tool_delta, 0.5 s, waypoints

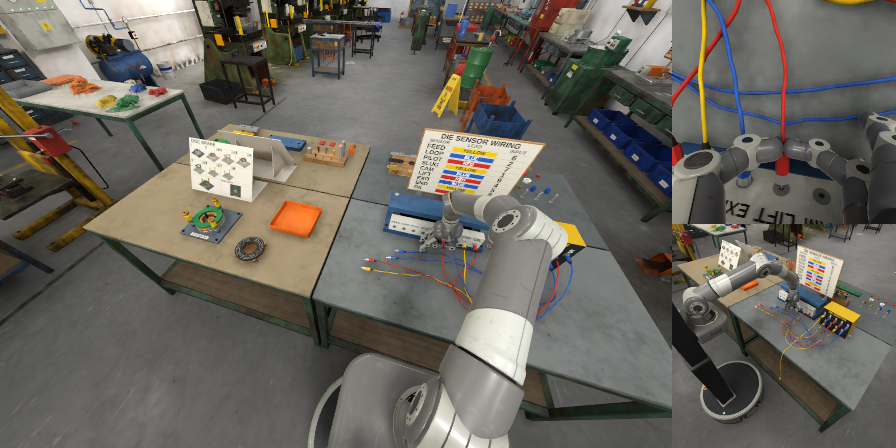R 496 845 617, 17 99 -4, -94 17 29, 0, tips 0 -13 158, 30 94 177, 0 10 160, -30 94 176. Base. Camera 889, 0 74 67, 100 0 0

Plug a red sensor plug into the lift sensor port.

R489501489t500507496i500500500m500489493r500499500 B500500500
